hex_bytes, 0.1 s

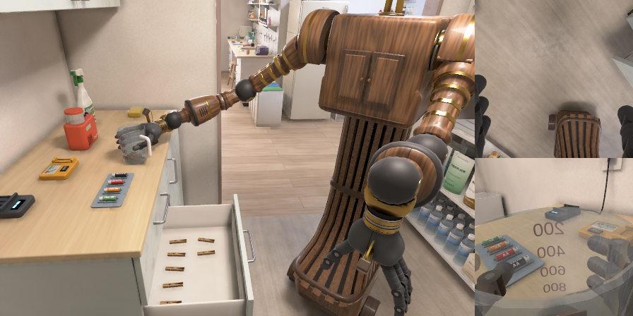R -397 475 1018, -58 12 -81, -81 0 58, 74, tips 0 -50 144, 23 42 146, 0 42 147, -23 42 147. L 255 480 412, 0 100 0, -77 0 64, 126, tips 0 76 145, 23 -74 147, 0 -74 147, -23 -74 147. Camera 922, 1 46 89, 100 -2 0

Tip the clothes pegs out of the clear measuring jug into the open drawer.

800800800800800800877800800800800800800800800800800800800800800800800800800000800800800800800800800800800800800800
